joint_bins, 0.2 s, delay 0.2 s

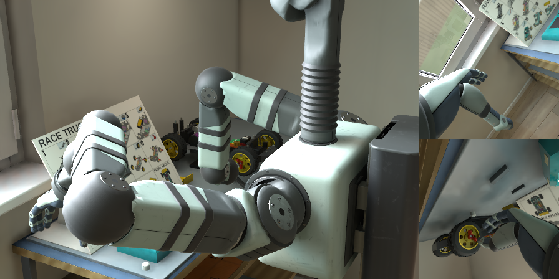R joints 115 -11 -7 116 56 23 -38, 454 -435 83, 1 -100 -2, 80 2 -60, 19, tips 12 24 104, 20 55 105, 5 55 105, -8 34 55. L joints 146 64 59 129 69 -1 -36, 442 259 213, 0 1 -100, -98 17 1, 81, tips 13 16 99, 17 -95 101, 4 -96 102, -11 -96 99. Torso joints 676. Base. Camera -297 1014 772, 46 -82 -35, -87 -49 -1

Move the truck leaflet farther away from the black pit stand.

149 128 128 138 122 125 117 108 128 127 128 128 130 128 128 130 128 128 128 128 128 128 128 128 128 128 128 255 128 128 128 128 128 128 128 128 128 128 128 128 128 128 128 128
